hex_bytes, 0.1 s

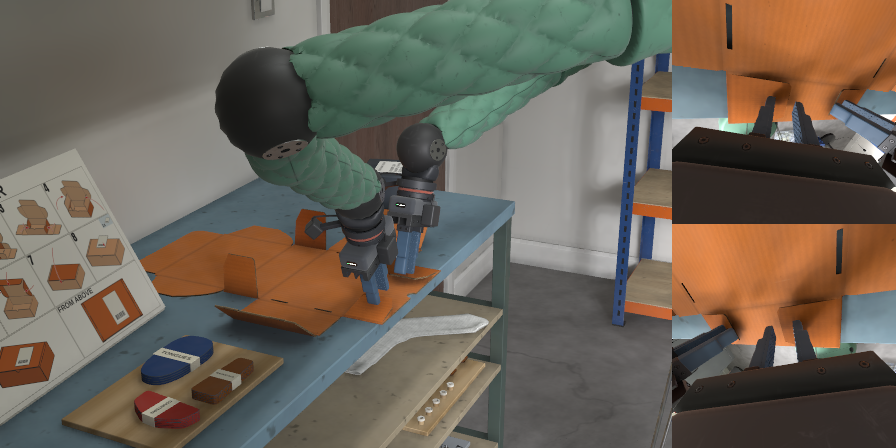R 103 696 1656, -16 94 -30, 44 34 83, 25. L 52 696 1558, 16 94 30, 45 -34 83, 25. Base. Camera 724, -1 35 94, 100 2 0

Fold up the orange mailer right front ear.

7FF8057C37E57F4805BD98077F67B382C807803BDE800800800
